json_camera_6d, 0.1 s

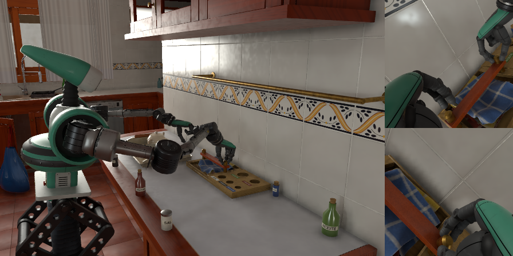R 152 160 1519, 7 95 30, 76 -25 60, 12, tips 17 36 122, 24 63 125, 6 63 124, -10 43 56, -22 41 51. L -11 67 1671, 37 93 4, -92 36 16, 39, tips 14 -20 125, 23 -73 126, 6 -74 126, -10 -40 66, -21 -39 59. Base. Camera 591, -1 -97 -23
{"right": {"position": [0.152, 0.160, 1.519], "rotation": [-0.649, -0.190, 0.737, 0.758, -0.245, 0.604], "gripper": 0.012, "thumb": [0.017, 0.036, 0.122], "index": [0.024, 0.063, 0.125], "middle": [0.006, 0.063, 0.124], "ring": [-0.010, 0.043, 0.056], "little": [-0.022, 0.041, 0.051]}, "left": {"position": [-0.011, 0.067, 1.671], "rotation": [-0.136, 0.093, -0.986, -0.920, 0.357, 0.161], "gripper": 0.039, "thumb": [0.014, -0.020, 0.125], "index": [0.023, -0.073, 0.126], "middle": [0.006, -0.074, 0.126], "ring": [-0.010, -0.040, 0.066], "little": [-0.021, -0.039, 0.059]}, "base": [0.000, 0.000, 0.000]}

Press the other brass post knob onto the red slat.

{"right": {"position": [0.152, 0.169, 1.521], "rotation": [-0.648, -0.189, 0.738, 0.759, -0.237, 0.606], "gripper": 0.000, "thumb": [0.020, 0.065, 0.108], "index": [0.021, 0.046, 0.118], "middle": [0.006, 0.048, 0.117], "ring": [-0.010, 0.042, 0.056], "little": [-0.021, 0.041, 0.052]}, "left": {"position": [-0.010, 0.067, 1.671], "rotation": [-0.136, 0.093, -0.986, -0.920, 0.357, 0.160], "gripper": 0.039, "thumb": [0.015, -0.020, 0.125], "index": [0.023, -0.073, 0.126], "middle": [0.006, -0.074, 0.126], "ring": [-0.010, -0.040, 0.065], "little": [-0.021, -0.040, 0.059]}, "base": [0.000, 0.000, 0.000]}
